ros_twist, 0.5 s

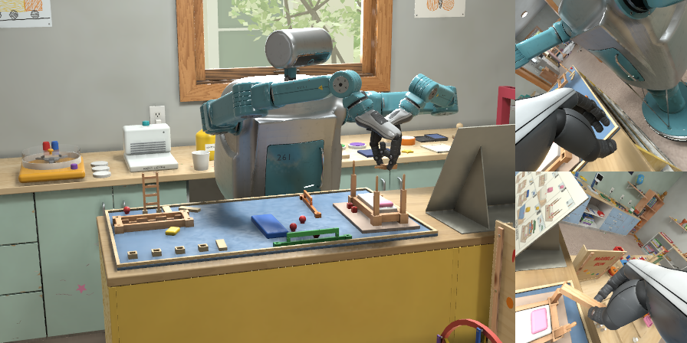R 691 -11 182, -8 7 -99, 88 48 -4, 1, tips 15 35 124, 16 57 125, 6 44 66. L 338 224 120, 0 0 -100, 23 97 0, 22, tips 15 -28 124, 23 -65 125, 6 -65 125. Base. Camera 2159 -974 591, -89 38 -24, 39 92 -1

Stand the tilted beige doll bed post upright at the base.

right_twist: {linear: {x: -0.136, y: 0.072, z: 0.016}, angular: {x: -0.74, y: -0.65, z: 0.65}}
right_gripper: {position: 0.000}
right_thumb: {thumb_x: 0.000, thumb_y: 0.000, thumb_z: 0.000}
right_index: {index_x: 0.000, index_y: 0.000, index_z: 0.000}
right_middle: {middle_x: 0.000, middle_y: 0.000, middle_z: 0.000}
left_twist: {linear: {x: 0.000, y: 0.000, z: 0.000}, angular: {x: 0.00, y: 0.00, z: 0.00}}
left_gripper: {position: 0.022}
left_thumb: {thumb_x: 0.000, thumb_y: 0.000, thumb_z: 0.000}
left_index: {index_x: 0.000, index_y: 0.000, index_z: 0.000}
left_middle: {middle_x: 0.000, middle_y: 0.000, middle_z: 0.000}
cmd_vel: {linear: {x: 0.000, y: 0.000}, angular: {z: 0.000}}
